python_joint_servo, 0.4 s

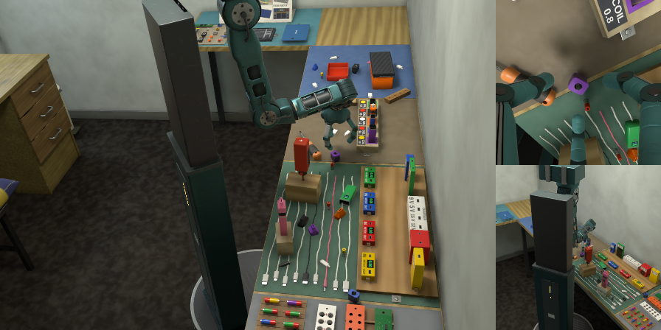R joints 9 1 99 40 -102 88, 391 18 82, 4 -2 -100, -1 -100 2, 69, tips 0 -43 152, 37 21 152, -37 22 152. Torso joints 811. Base. Camera -352 -1287 1148, 23 76 -61, 92 -37 -10
arm.servo_j([0.159, 0.022, 1.725, 0.693, -1.774, 1.543])
arm.gripper.move(0.069)
arm.move_thumb(0.000, -0.043, 0.152)
arm.move_index(0.037, 0.021, 0.152)
arm.move_middle(-0.037, 0.022, 0.152)
torso.move(0.811)
base.move(0.000, 0.000, 0.000)

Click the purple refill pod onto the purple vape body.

arm.servo_j([0.187, 0.015, 1.692, 0.707, -1.790, 1.521])
arm.move_middle(-0.038, 0.021, 0.152)
